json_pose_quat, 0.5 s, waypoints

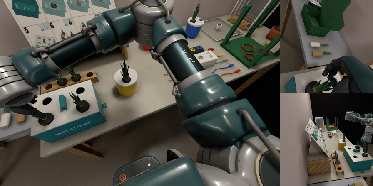R 394 234 185, 0 0 -100, 69 73 0, 44, tips 15 18 124, 24 77 125, 6 77 125, -10 40 63, -21 40 57. Base. Head -22 57. Camera 119 -27 556, 50 -20 -84, -37 -93 0
{"arm": {"position": [0.394, 0.234, 0.185], "rotation": [0.000, -0.369, -0.929, -0.001], "gripper": 0.044, "thumb": [0.015, 0.018, 0.124], "index": [0.024, 0.077, 0.125], "middle": [0.006, 0.077, 0.125], "ring": [-0.010, 0.040, 0.063], "little": [-0.021, 0.040, 0.057]}, "base": [0.000, 0.000, 0.000], "head": [-0.379, 1.001]}

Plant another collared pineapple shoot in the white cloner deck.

{"arm": {"position": [0.423, 0.230, 0.271], "rotation": [0.001, -0.369, -0.929, -0.001], "gripper": 0.038, "thumb": [0.015, 0.020, 0.124], "index": [0.023, 0.074, 0.126], "middle": [0.006, 0.074, 0.125], "ring": [-0.009, 0.040, 0.066], "little": [-0.022, 0.039, 0.059]}, "head": [-0.378, 1.001]}
